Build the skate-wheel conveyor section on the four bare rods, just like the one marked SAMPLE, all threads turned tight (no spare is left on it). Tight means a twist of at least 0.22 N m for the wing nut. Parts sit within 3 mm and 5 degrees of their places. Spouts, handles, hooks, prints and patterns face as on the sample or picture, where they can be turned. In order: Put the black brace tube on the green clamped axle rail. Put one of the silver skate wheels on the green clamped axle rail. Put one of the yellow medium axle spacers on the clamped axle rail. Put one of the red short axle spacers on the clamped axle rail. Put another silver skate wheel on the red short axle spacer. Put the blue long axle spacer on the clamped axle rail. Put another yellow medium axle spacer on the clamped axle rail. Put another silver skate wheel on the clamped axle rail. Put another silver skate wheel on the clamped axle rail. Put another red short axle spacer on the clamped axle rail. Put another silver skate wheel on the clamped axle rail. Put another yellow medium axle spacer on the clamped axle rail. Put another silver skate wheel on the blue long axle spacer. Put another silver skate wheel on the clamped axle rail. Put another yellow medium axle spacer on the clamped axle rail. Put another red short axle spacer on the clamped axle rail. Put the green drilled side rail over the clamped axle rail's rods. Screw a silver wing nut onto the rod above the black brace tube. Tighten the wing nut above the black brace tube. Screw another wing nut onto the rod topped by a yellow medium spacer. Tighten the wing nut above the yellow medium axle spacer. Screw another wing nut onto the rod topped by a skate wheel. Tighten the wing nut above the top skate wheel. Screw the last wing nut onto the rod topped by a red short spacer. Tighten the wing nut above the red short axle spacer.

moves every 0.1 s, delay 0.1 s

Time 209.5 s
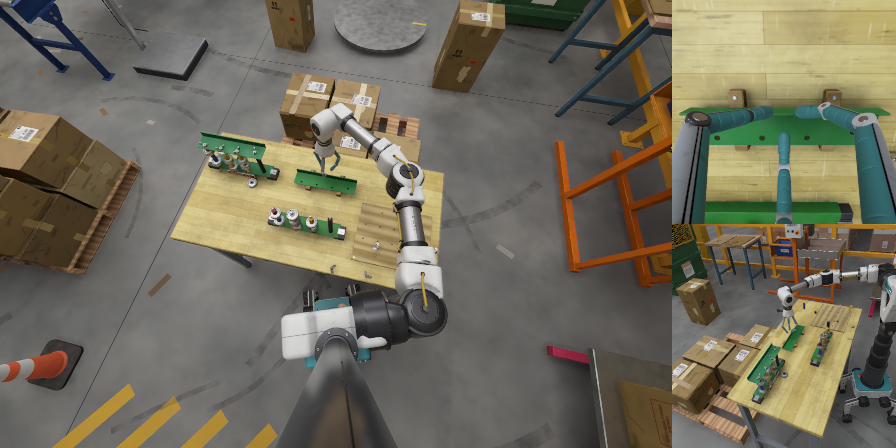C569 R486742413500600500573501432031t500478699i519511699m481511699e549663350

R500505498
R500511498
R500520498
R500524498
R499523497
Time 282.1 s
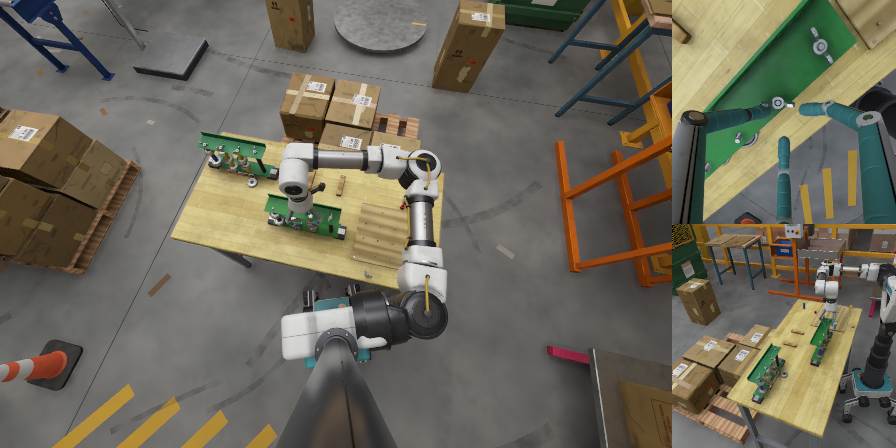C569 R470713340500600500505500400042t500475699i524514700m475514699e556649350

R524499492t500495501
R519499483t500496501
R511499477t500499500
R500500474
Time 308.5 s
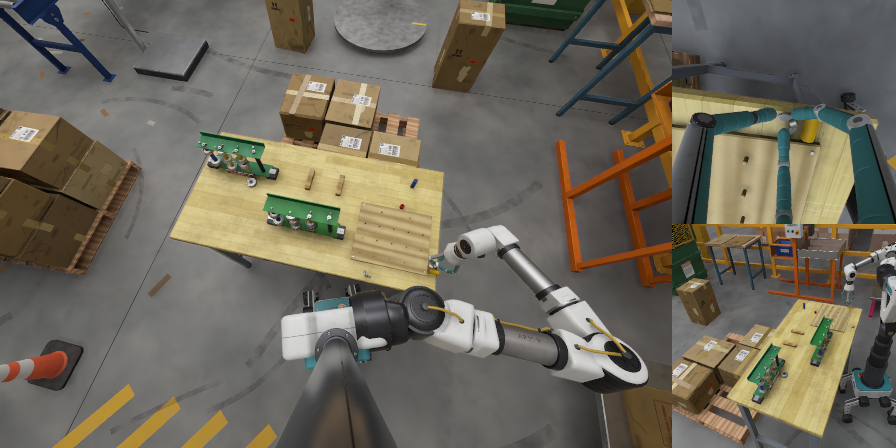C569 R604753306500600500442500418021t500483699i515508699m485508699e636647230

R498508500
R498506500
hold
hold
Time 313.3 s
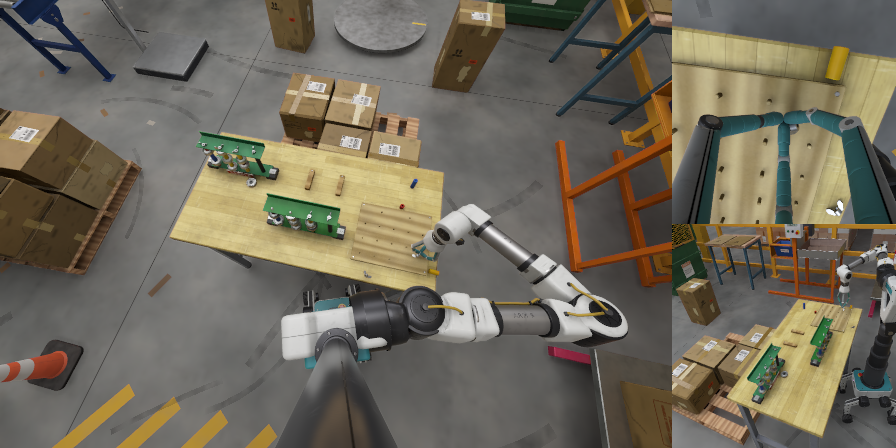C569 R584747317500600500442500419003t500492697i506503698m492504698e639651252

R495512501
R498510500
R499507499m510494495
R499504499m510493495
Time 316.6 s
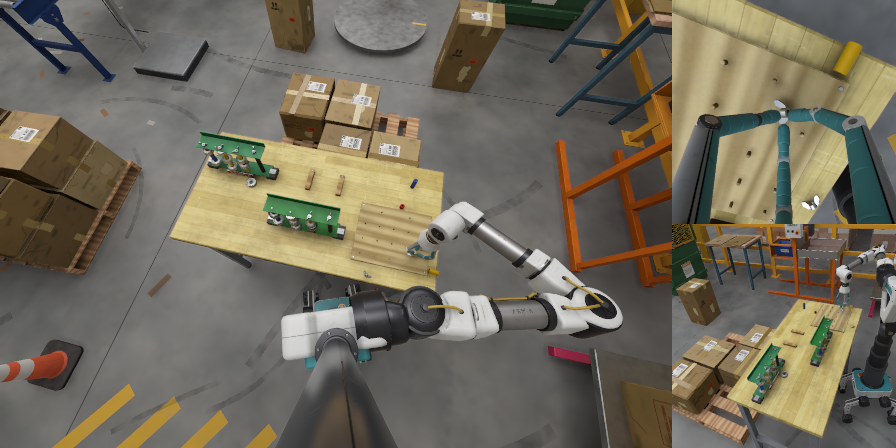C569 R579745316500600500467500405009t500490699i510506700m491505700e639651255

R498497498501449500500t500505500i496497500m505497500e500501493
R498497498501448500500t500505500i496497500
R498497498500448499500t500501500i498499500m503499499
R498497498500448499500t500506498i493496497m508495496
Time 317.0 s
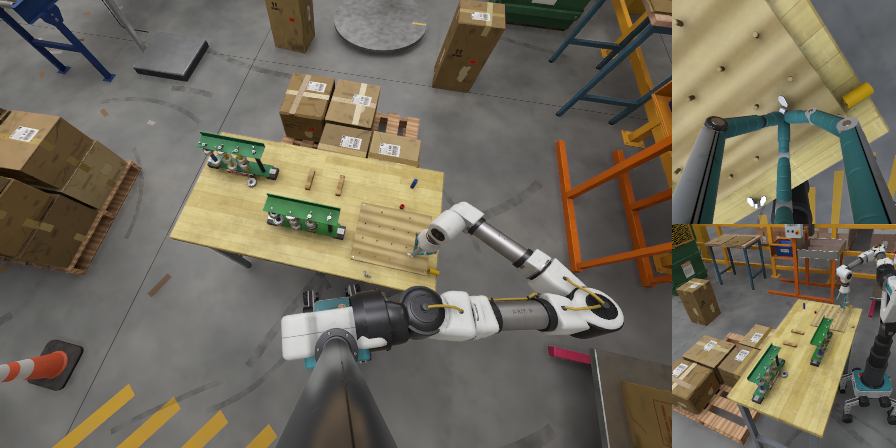C569 R579744316500600500521500402000t500494700i506503700m495503701e639651254

R498497499500448499500
R499497499500448500500m508495497
R499497498500449500500
R499497498500452500500e500500494
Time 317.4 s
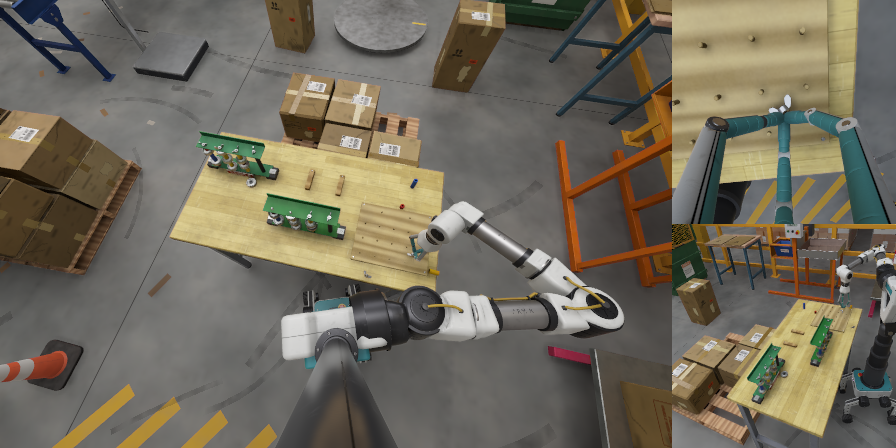C569 R578743316500600500569500428000t500495700i506503700m496503700e639651255

R498498498500456500500
R498498499500464500500
R498498499500473500500
R498498499500484500500
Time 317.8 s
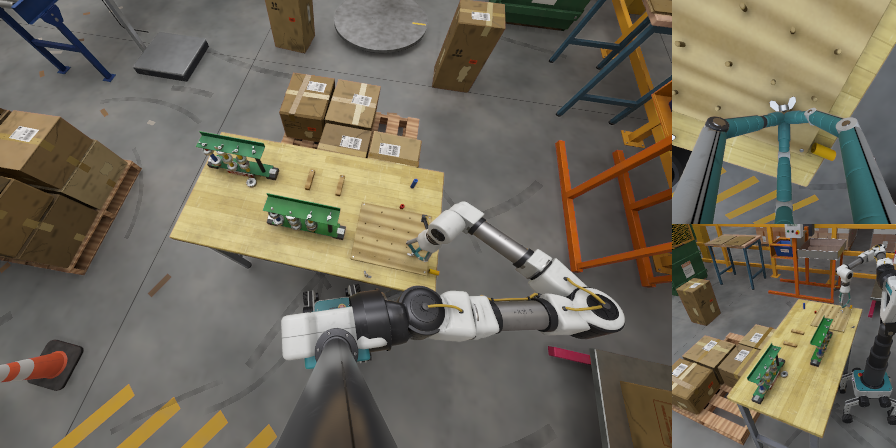C569 R578743316500600500595500469000t500495700i506503700m496503700e639651254

hold
Rt500505498m507496497
hold
R499499499
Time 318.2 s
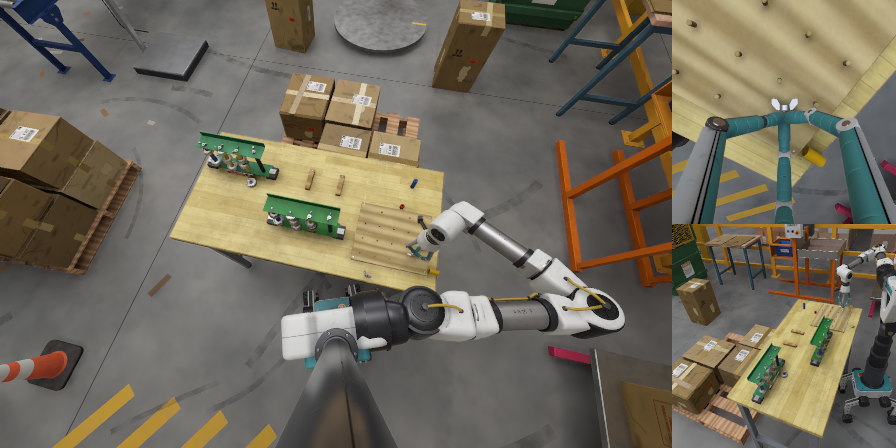C569 R578743316500600500598500483000t500495700i506503700m496503700e639650255

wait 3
Rm507496497
R499499498t500504498
hold
hold
R499499499
hold
Rm507497497
hold
R499502499500499500500
R500509499500498500500
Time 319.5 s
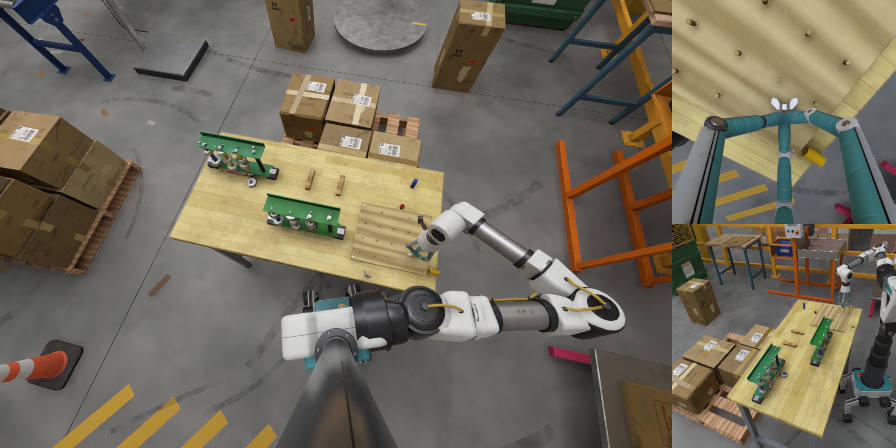C569 R578743315500600500598500483000t500494699i506503700m496503700e639650254

R500514499
R500518499500498500500
R499516499
R499513499
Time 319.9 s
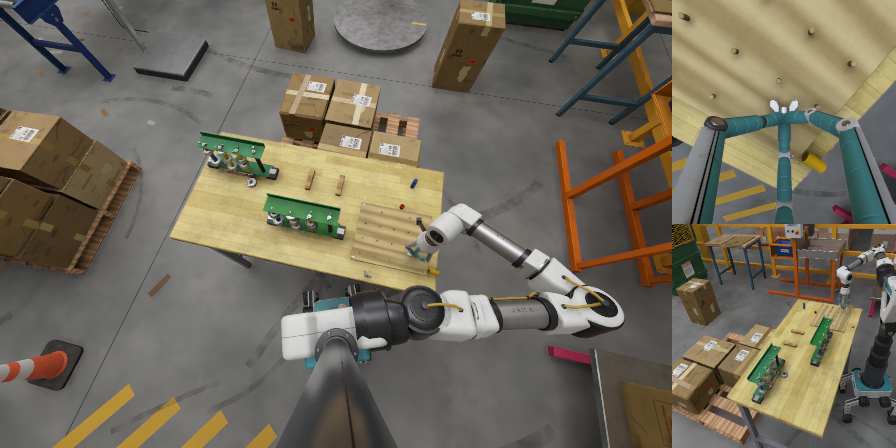C569 R579747315500600500599500485000t500494699i506503700m496503700e639651255

R499508499
R499506499
R499504498
R500503495m506497497
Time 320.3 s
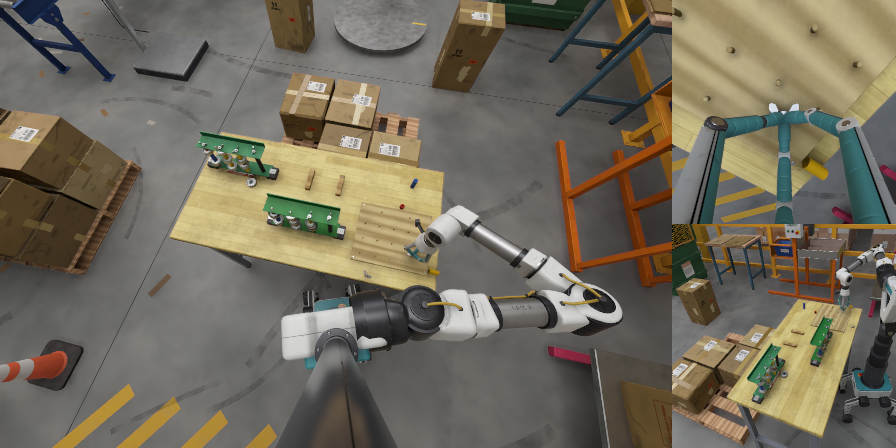C569 R579751315500600500599500485000t500494699i506503700m496503700e639651257

R501502492t500507497i490494496m510494495
R502502490
R503502490500500500500t500508497m511494495
R503502490t500509497i489493496m513493495
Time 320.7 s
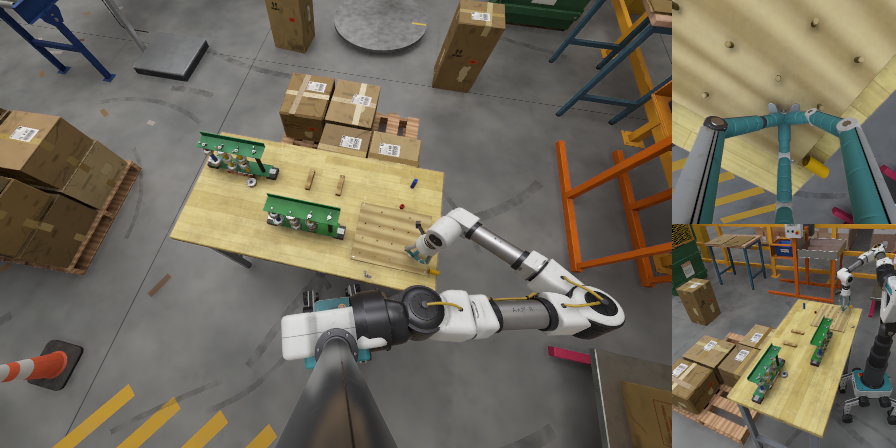C569 R579751314500600500599500485000t500495699i505503699m496503700e639650255

R503503489t500510497i487493495m514492494
R503504488t500512496i485492494m515490493
R503505489t500513496i484491494m517490493
R502506491t500513496i483490493m518488492e500500488
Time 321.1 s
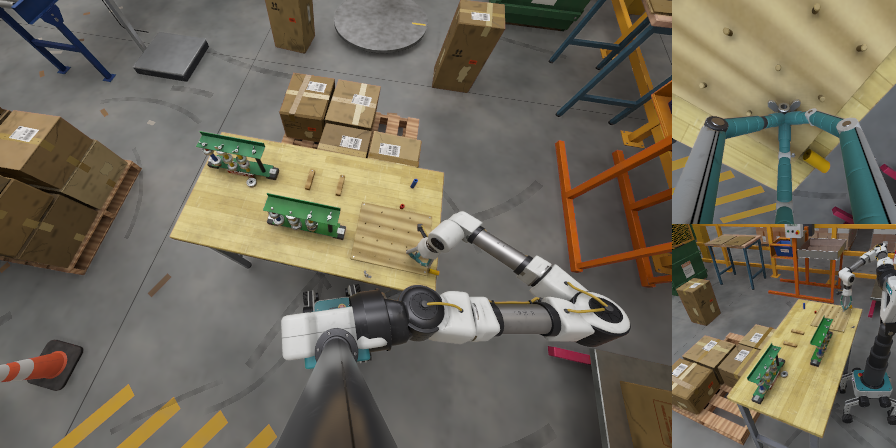C569 R581751311500600500599500485000t500496699i505503699m496503700e639649252

R502501493t500514495i482489492m519488491
R501493494t500513495i484490492m518489491
R500487495t500511495i486491493m516490492
R499484498t500509497i488494495m514491494
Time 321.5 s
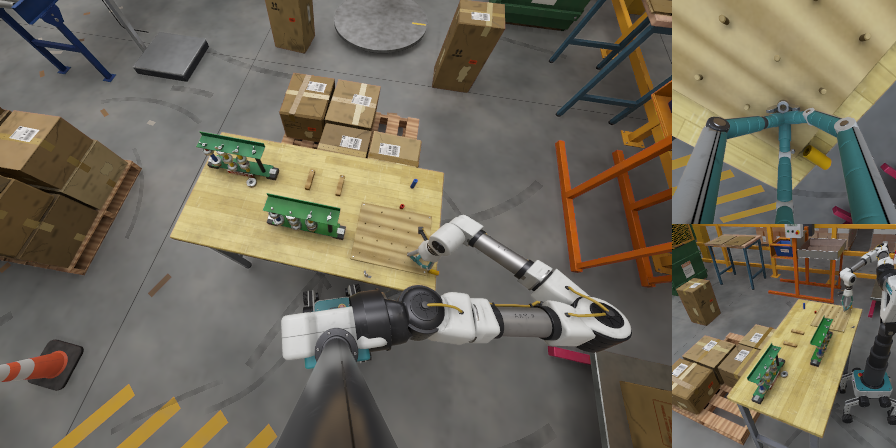C569 R581752309500600500599500485000t500496699i504501699m496503700e639649249

R498486500t500511496i486493494m516489493
R498490501t500513495i484492492m518488491
Rt500514494i482491491m519488490
hold
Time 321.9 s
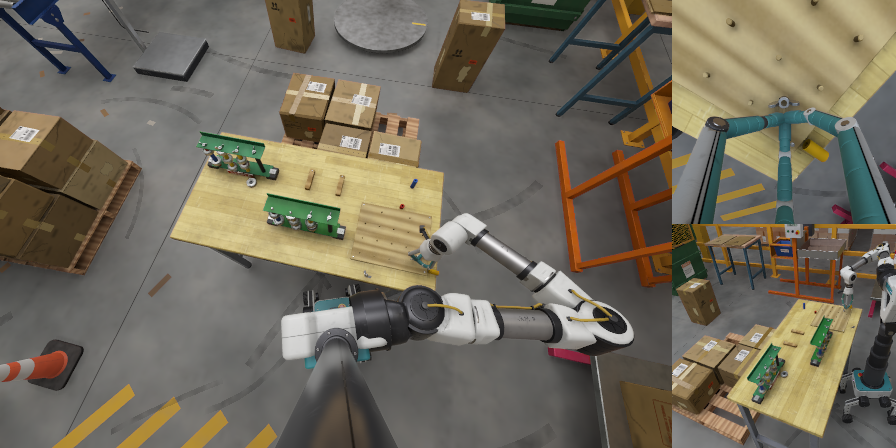C569 R581748309500600500599500485000t500496699i505502699m497503700e639649247

hold
Rt500506498i491496497m509493496
Rt500503499i494498498m506495497
R499497501t500501499i496499498m504497497
R498493502t500493500i504504499m495502499
R497491506t500484500i513509500m486507499
R495491510t500481500i515510500m483509500
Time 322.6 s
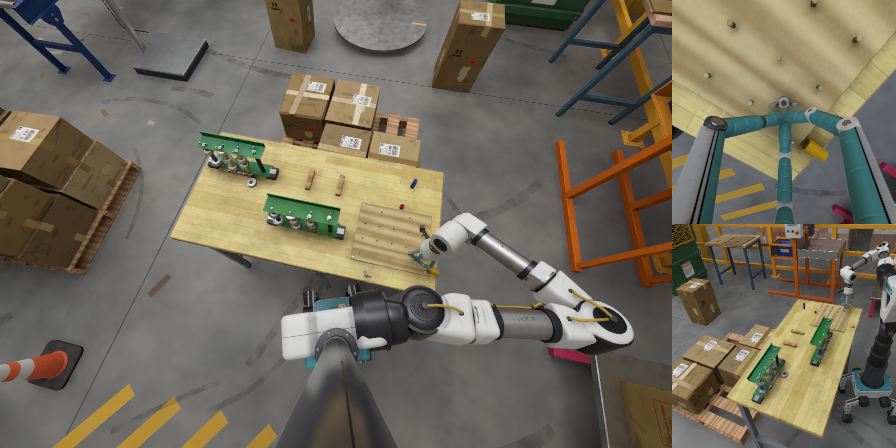C569 R581748309500600500599500485001t500493699i507503699m495504699e639649247

R494493511t500488500
Ri505503500
Ri501500500m499500500
hold
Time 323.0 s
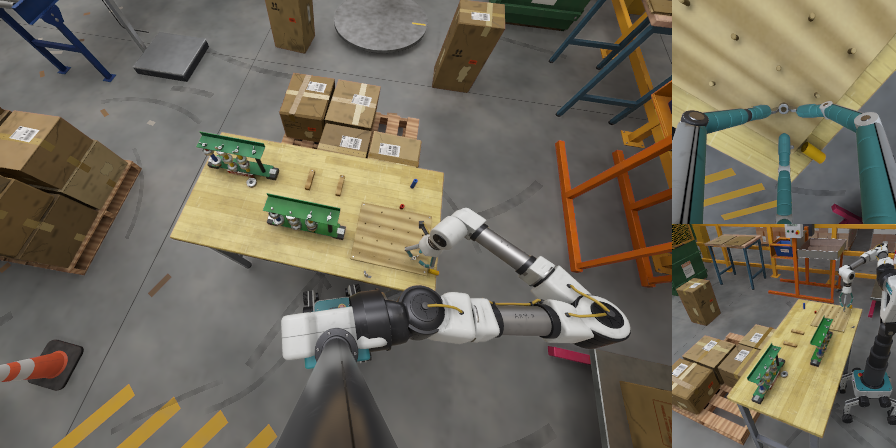C569 R580745312500600500599500485037t500475699i521513699m479513700e639650250

hold
R499499499500496500500
R499500499500492500500
R499500499500485500500
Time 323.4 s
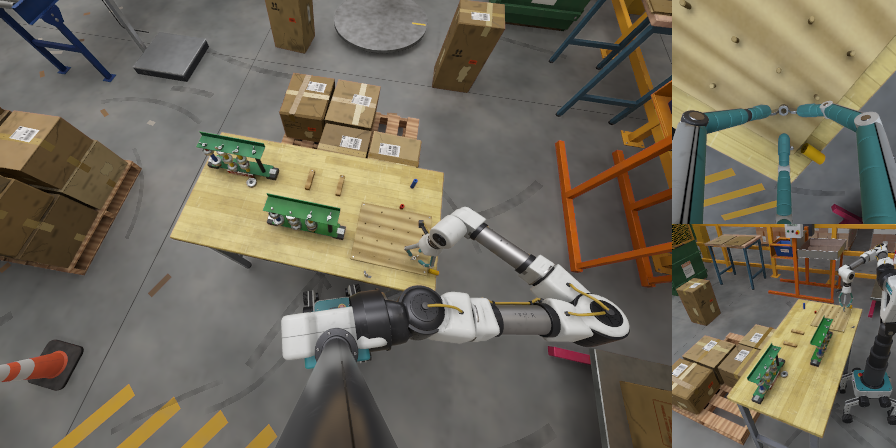C569 R580745312500600500599500486036t500475699i521512699m479512700e639650251

R499501499500479500500
R499502499500472500500
R499502499500468500500e500502496
R499502499501465499500
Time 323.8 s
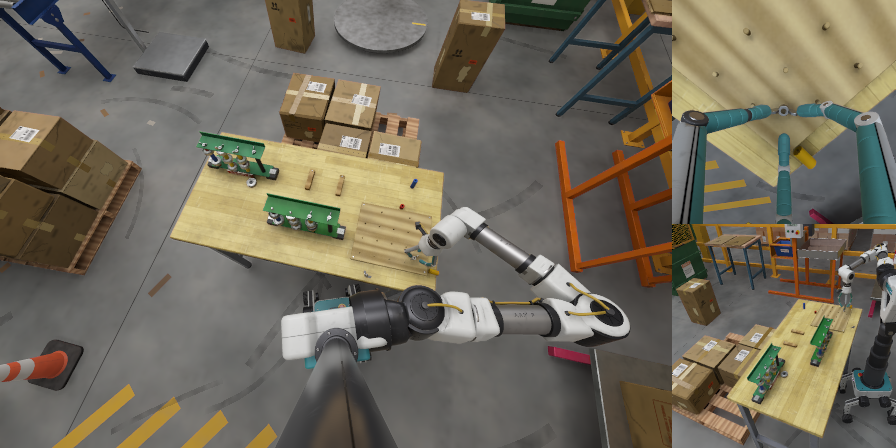C569 R580746312500600500600500501036t500475699i521512699m479512700e639649251

R499502499501464499500
R499502499500463500500
R498502499500463500500
R499502500500464500500
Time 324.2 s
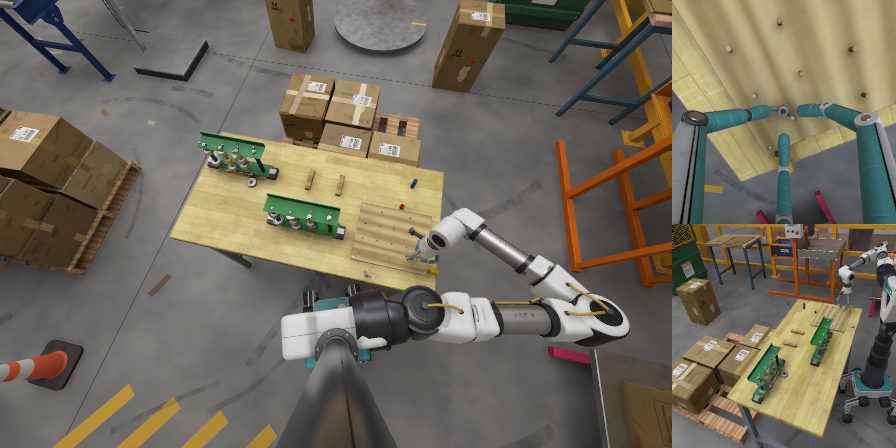C569 R580747312500600500593500537036t500475699i521512699m479512700e639650251

R499502499500464500500
R499502499500467500500
R498503499500471500500
R498509499500480500500
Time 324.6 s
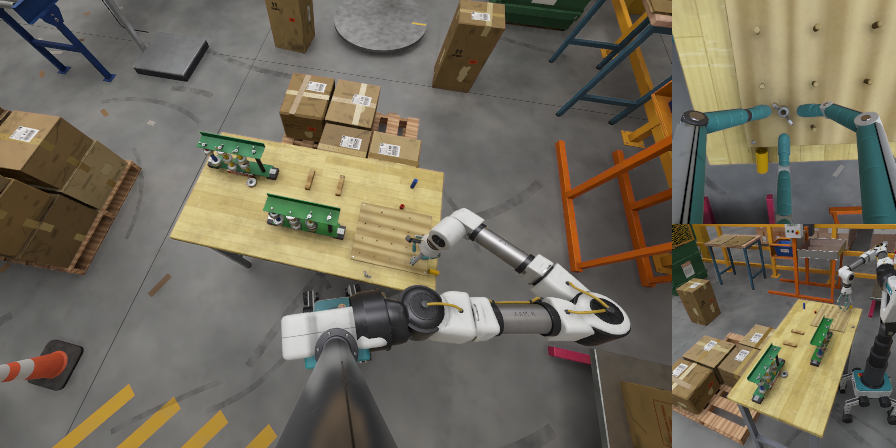C569 R580748312500600500568500573036t500475699i521512699m479512700e639649251

R499516500500488500500
R499519499
R499517499
R499510499
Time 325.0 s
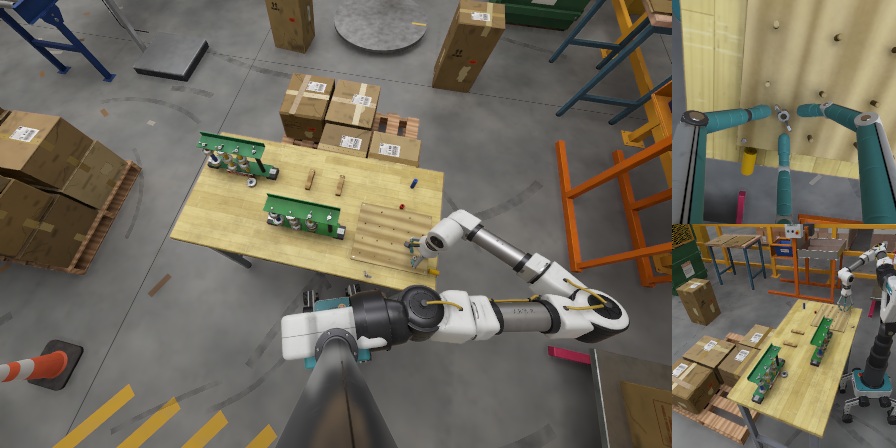C569 R580751312500600500554500584036t500475699i521512699m479512700e639649254

hold
R499501499
hold
hold
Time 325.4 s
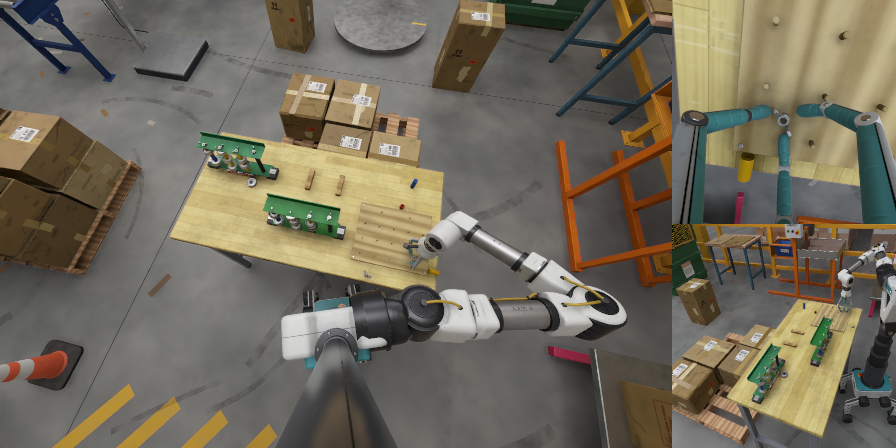C569 R580755312500600500554500584036t500475699i521512699m479512699e639649255

Rt500505500i496498500m505497500
Rt500510500i491495500m509494500
Rt500501500i499499500m501499500
Rt500504499i493496498m507496498
Rt500508498i489494497m511494497
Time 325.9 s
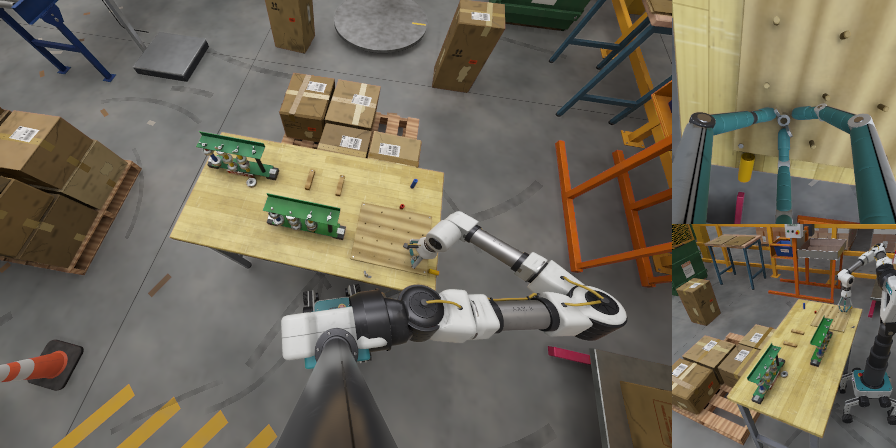C569 R580755312500600500554500584025t500481699i516509699m484509699e639649255

Rt500510498m511493497
Ri493496498m507496498
Rt500505499i492495498m506497498
hold
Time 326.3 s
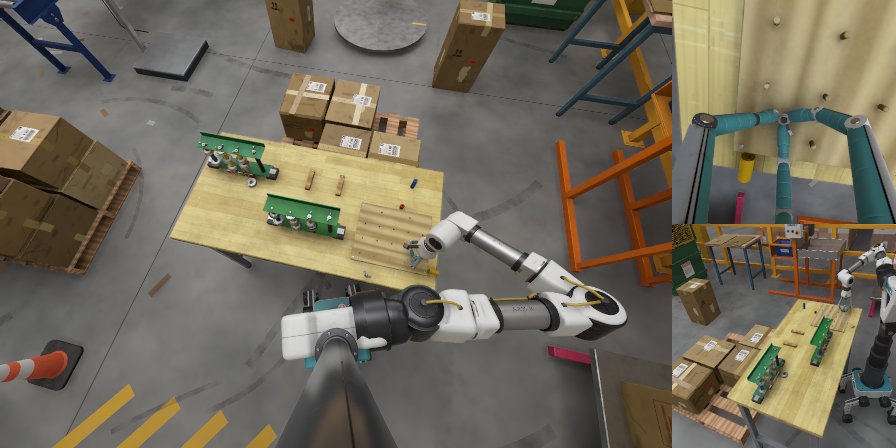C569 R580755312500600500554500584012t500487698i511507698m490505698e639649255

hold
R499496499i493495497m507497498
R499491499
R495483500500502499500e501501493
R488475502500506499500e501503498
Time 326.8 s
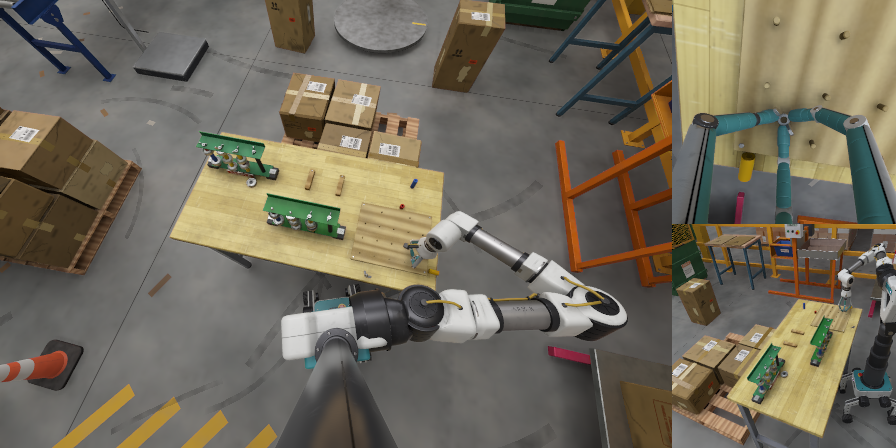C569 R580754312500600500554500584012t500486698i511506699m491505698e639649254

R475470506500514500500
R459467511500523500500
R446466515500531500500
R438465517500536500500
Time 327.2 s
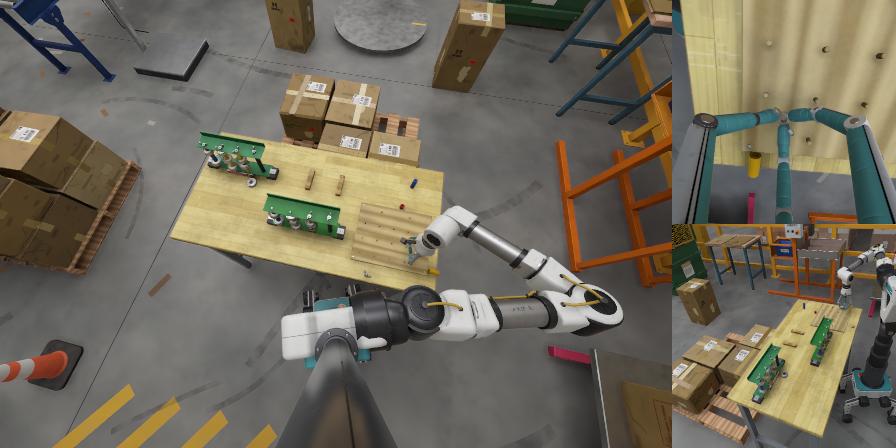C569 R574746314500600500563500578012t500486698i511506699m491505698e639651258

R435465517500538500500
R434464516500539500500
R433464516500539500500
R433464517500540500500e463501584
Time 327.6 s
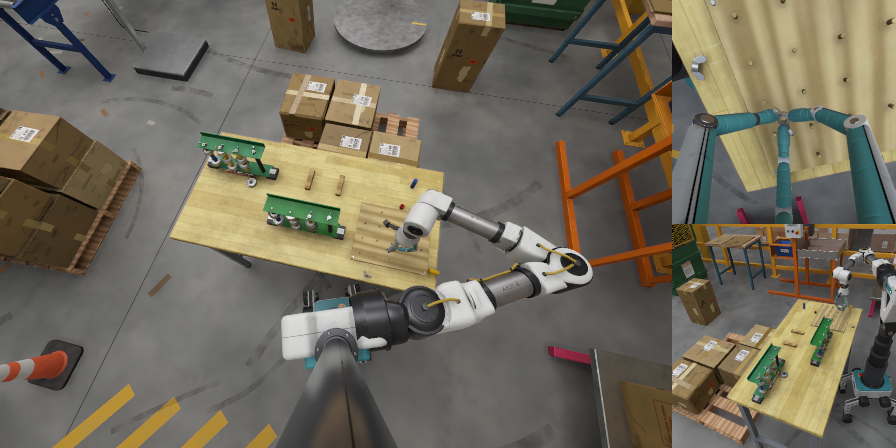C569 R555735319500600500588500548012t500486698i511506699m491505698e635655283

R433464517500540500500
R434464516500540500500
R434464516500539500500
R433464515501539501500
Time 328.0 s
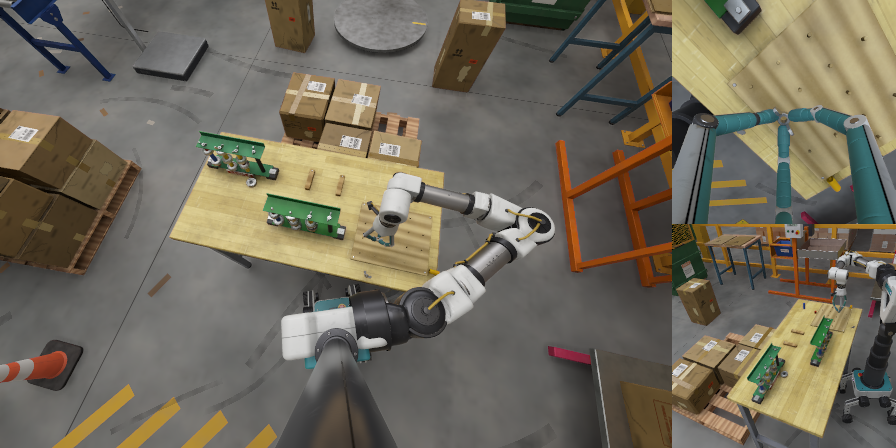C569 R537725324500600500599500513012t500486698i511506699m491505698e621655311

R433464516501539501500
R433464516501540500500e440481550
R433466516500540500500e437478544
R433469516500540500500
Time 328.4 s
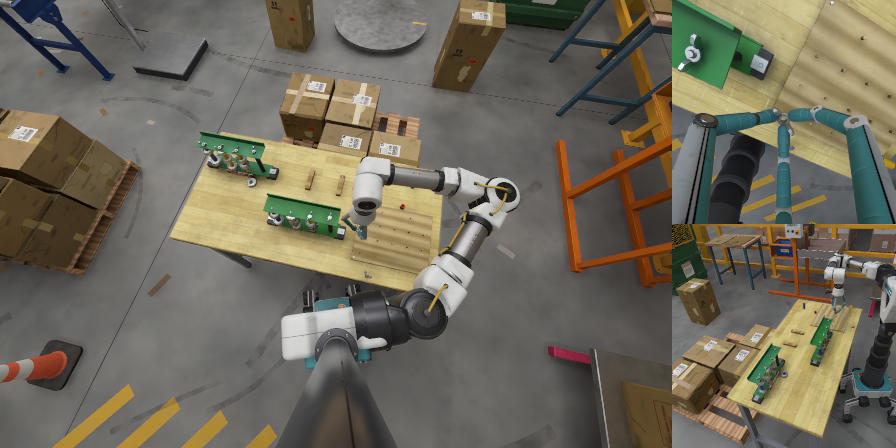C569 R517714329500600500596500472012t500486698i511506699m491505698e602650331

R433475516500540501500
R433481516500540501500i492496496m506498498
R433487517501540501500
R433493517501540500500
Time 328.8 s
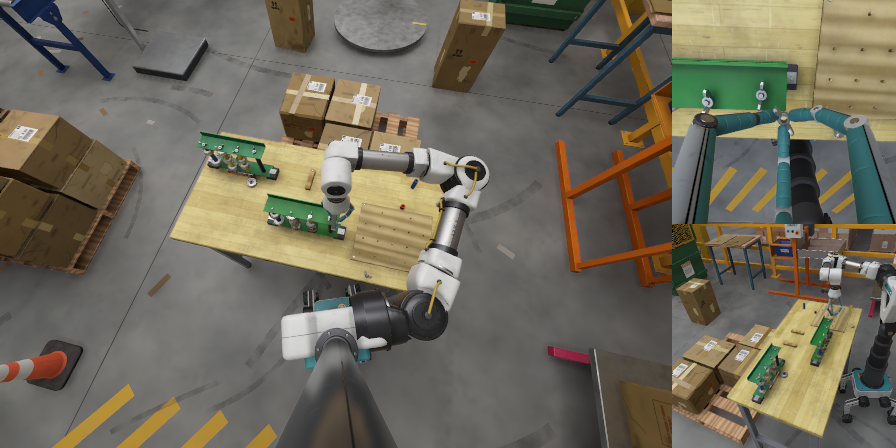C569 R495705336500600500572500430012t500486698i511506698m491505698e582644342

R432497517501540500500
R432500517501540500500
R434505516501538501500
R438510515501536501500
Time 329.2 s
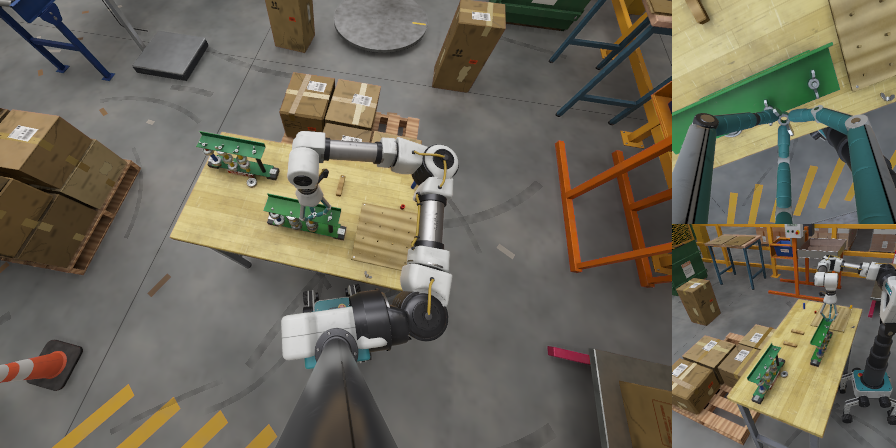C569 R474704342501600500536500407012t500487698i511506698m491505698e561641348

R447513513501531501500
R459513510500524501500
R473510506500516501500
R485506503501509501500
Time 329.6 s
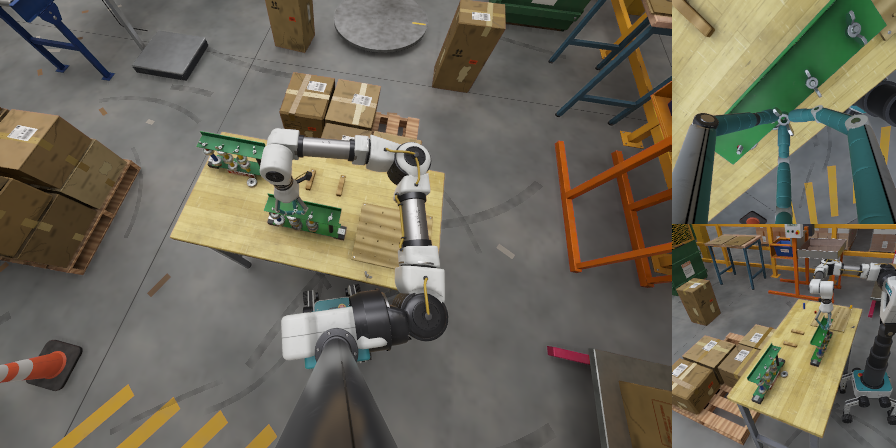C569 R457707347501600500501500400012t500487698i511506698m491505698e545642350

hold
hold
hold
hold
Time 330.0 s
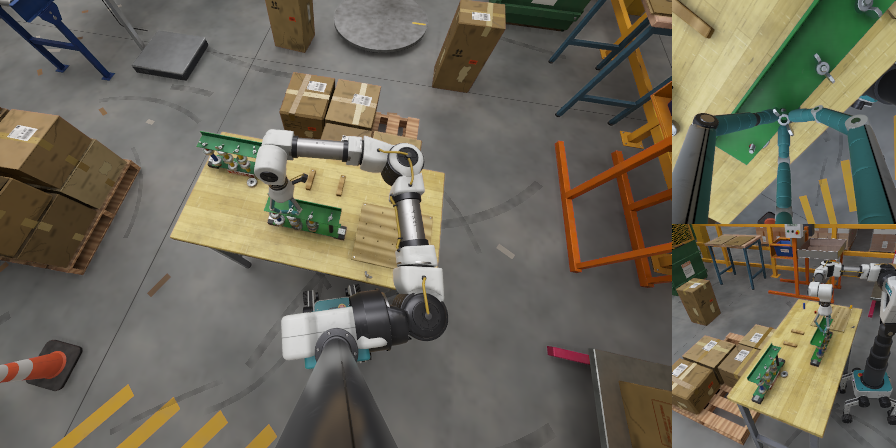C569 R454709348500600500493500400012t500487698i511506698m491505698e542642350

R499502498
R498504498
R498506498
R498506499
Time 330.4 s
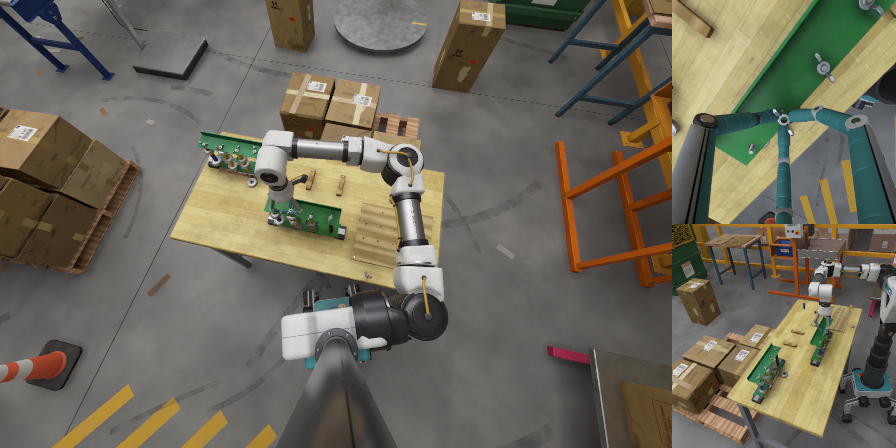C569 R454710348500600501493501400012t500487698i511506698m491505698e542643350

R499505499
R499505499
R499505499
R499505499
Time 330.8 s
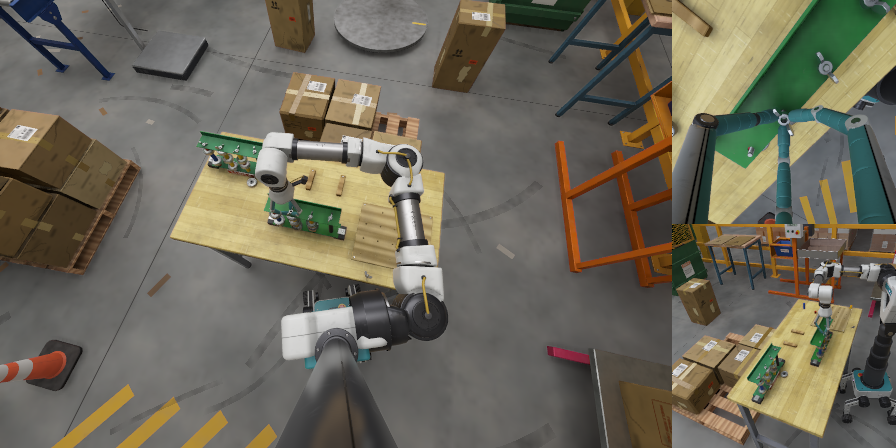C569 R453712348500600501493501400012t500487698i511506698m491505698e542644350

hold
hold
hold
hold
R499501498t500502499i496497499m503499499
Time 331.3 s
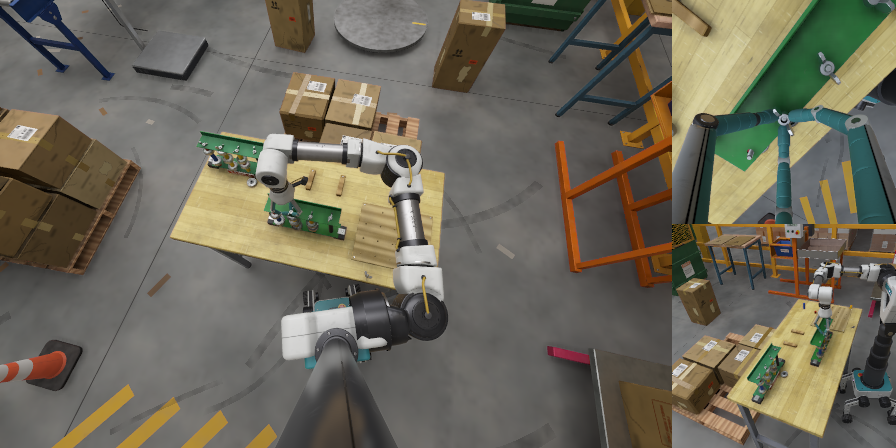C569 R453713348500600501493501400012t500487698i511506698m491505698e542645350

Rt500501500i500500501m500500501
R499500496t500499500i501501500m499501500
R499497493t500498500i501501500m498501500
R499496491t500498500i502501500
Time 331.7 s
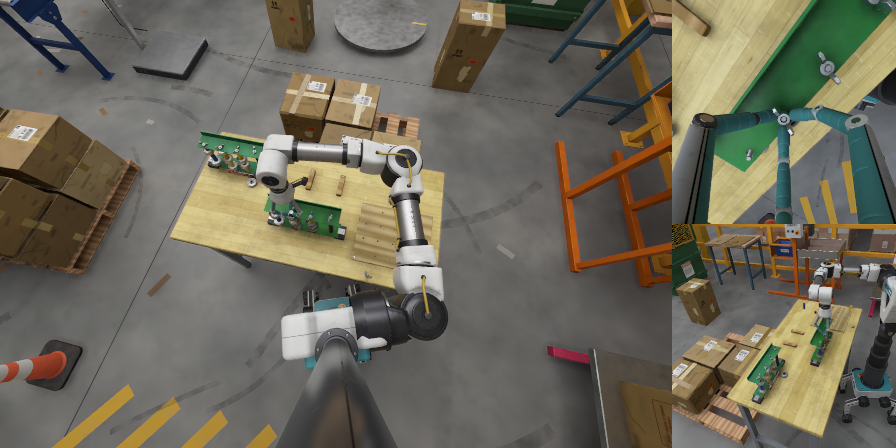C569 R453713347500600501493501400014t500485699i512507698m490505698e542645350

R500495489t500498500i503502500m498502500
R506496489t500493499i508505500m490507500
R513497488t500490500i510506501m486511501e515497500
R516498484t500491500m486511501e517496500
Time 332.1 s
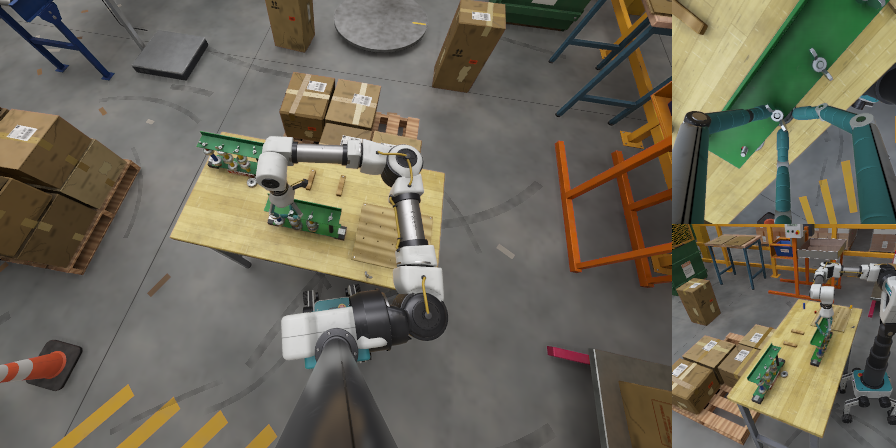C569 R454712345500600501493501400031t500475699i518511698m482509699e543644350

R514498480t500494500m495503501
R506499476m500499500
R495499475t500502499m503498500
R485499479t500505499i501500500
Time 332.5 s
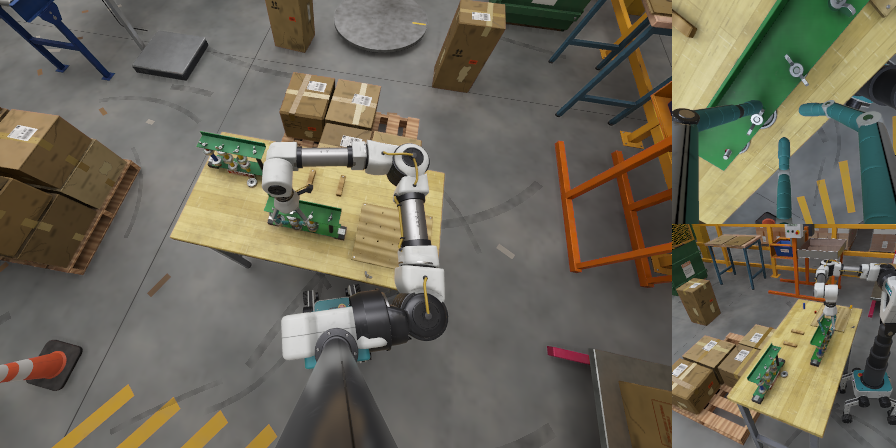C569 R458712340499600501493501400049t500464700i524514699m474515700e546643350

R478499485t500507499
R474499495t500509499
R474499504499500500500t500509499
R478499514t500506500
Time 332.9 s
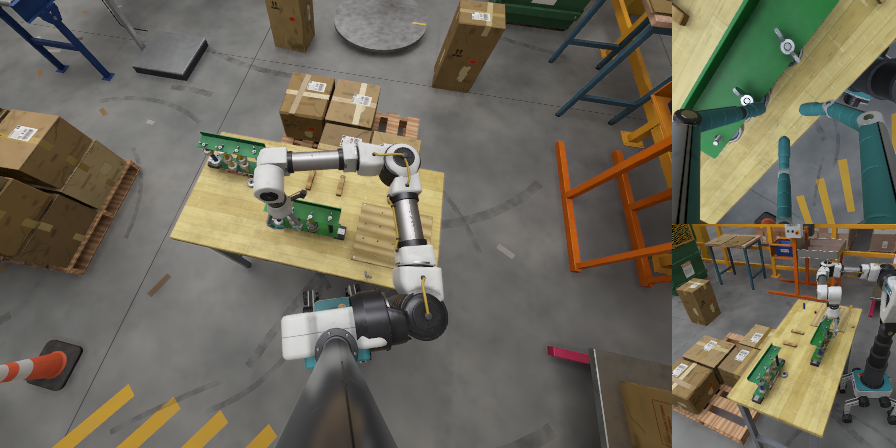C569 R452712336500600501493501400044t500471699i524514699m476514699e540643350

R486500521
R497500524
R508500523t500496501
R516500517t500494501
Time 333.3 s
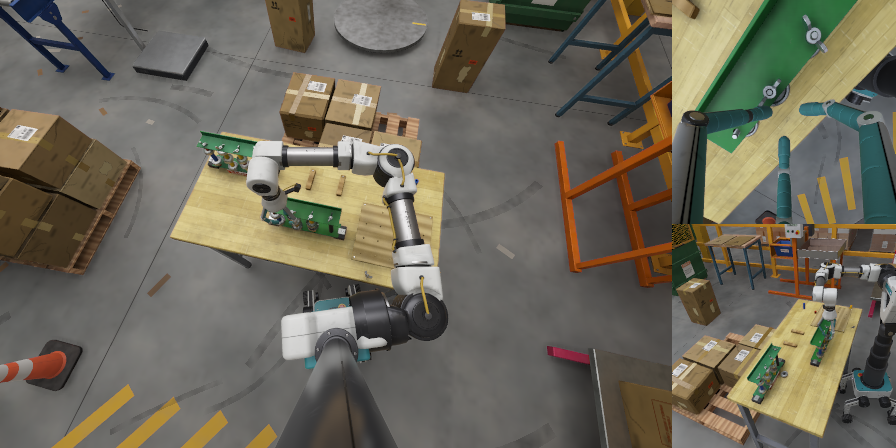C569 R449712342500600500493500400040t500477698i524514699m476514699e536643350

R522500510t500493501
R524499500t500493501
R523499490t500494501
R517499481t500496501
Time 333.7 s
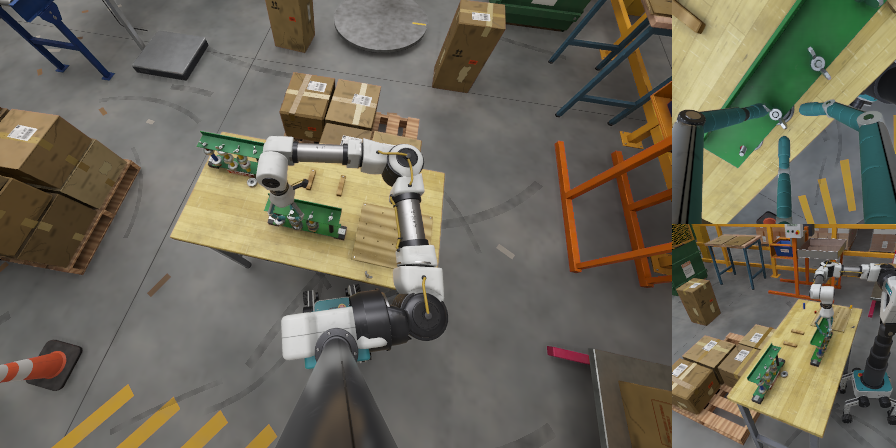C569 R455713345499600500493500400044t500471699i524514699m476514699e543644350

R509499475
R498500474t500502500
R488500476t500504500
R480500482t500506499
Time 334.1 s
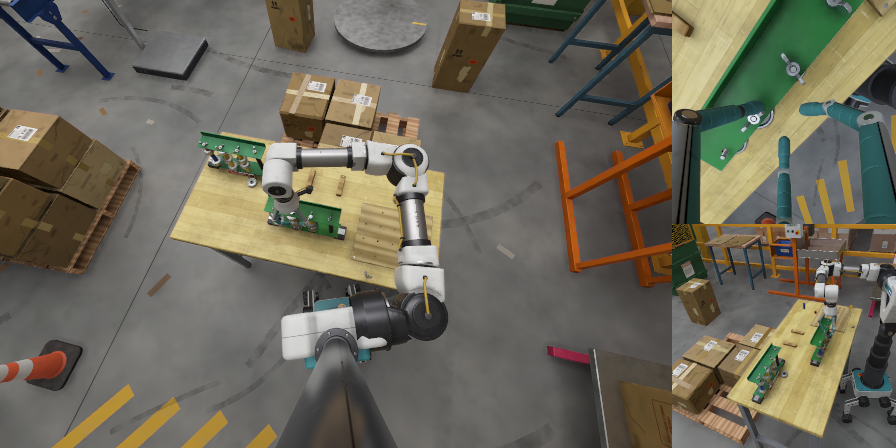C569 R458713339499600500493500400048t500465701i524514699m476514699e546643350

R475499489t500507499
R474499500t500508498
R475499510t500506499
R482499519
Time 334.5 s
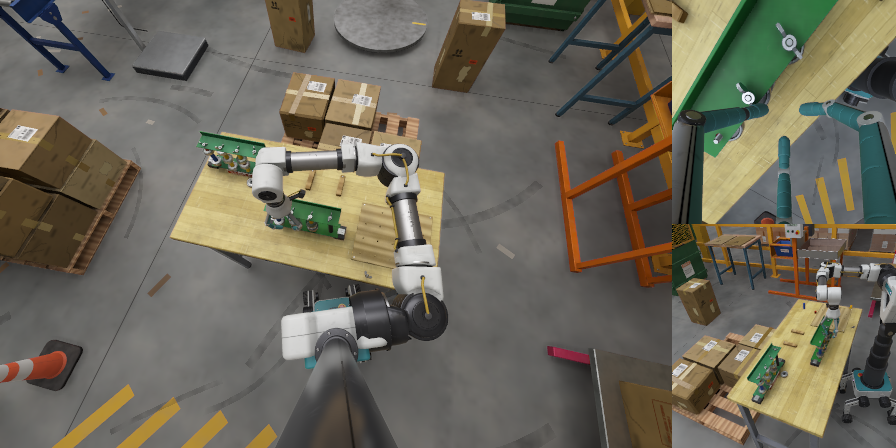C569 R451713336500600500493500400042t500473699i524514699m476514699e539643350

R492500523
R504500523t500497501
R513500520t500495501
R520500513t500494501
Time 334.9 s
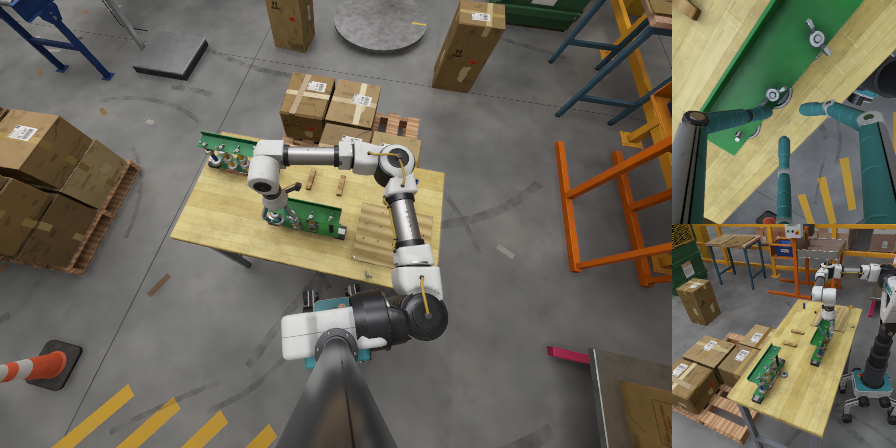C569 R449713343500600500493500400040t500477699i524514699m476514699e537644350

R524500505t500493501
R523499494t500494501
R520499485t500495501
R512499477t500498500
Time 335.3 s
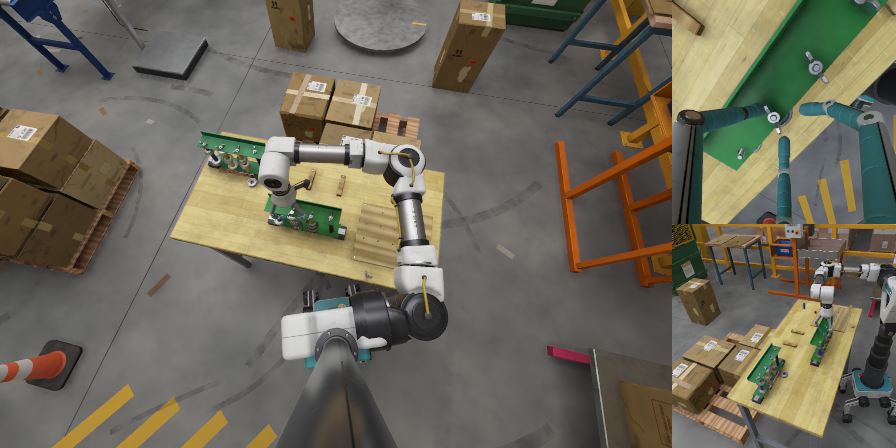C569 R456713344499600500493500400045t500469700i524514699m476514699e544644350

R503499473
R492500474t500503499
R483500478t500505499
R477500487t500507499
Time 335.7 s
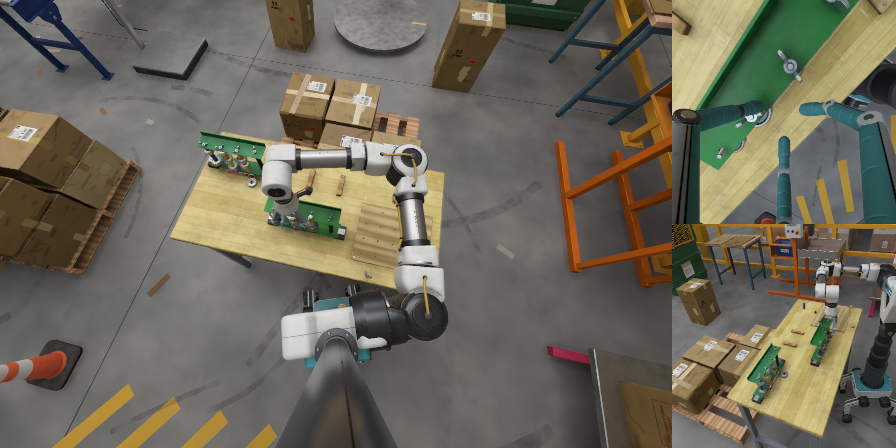C569 R457713337500600500493500400048t500465700i524514699m476514699e545644350

R473499496t500508499
R475499506t500507499
R479499515
R488499521
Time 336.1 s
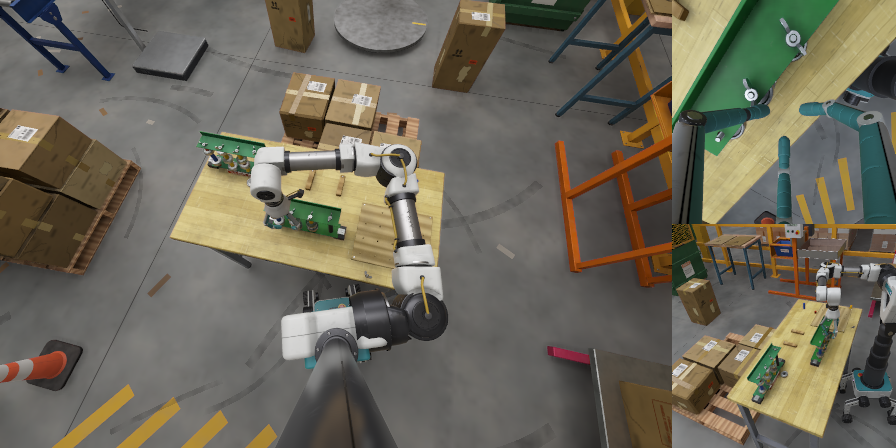C569 R450713337500600500493500400042t500475699i524514699m476514699e538644350

R498499524t500498501
R509500522t500496501
R517500517t500495501
R522500508t500493501
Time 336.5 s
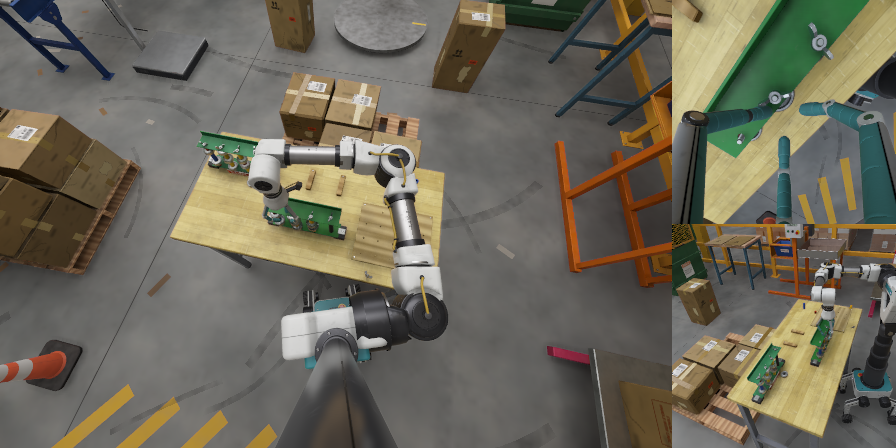C569 R450713344500600500493500400040t500477699i524514699m476514699e538644350

R524500498t500493501
R522499488t500494501
R517499480
R507499475
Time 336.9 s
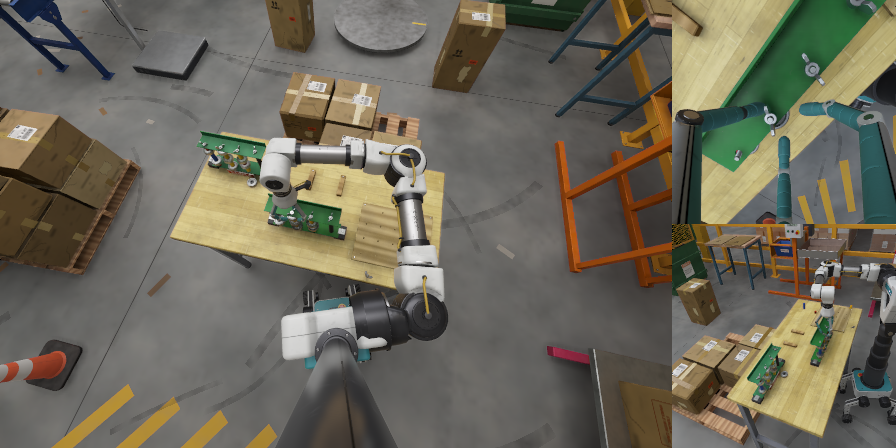C569 R457713343499600500493500400046t500468700i524514699m476514699e545644350

R497500473t500502500
R486500477t500504499
R479500483t500506499
R474499492t500507499
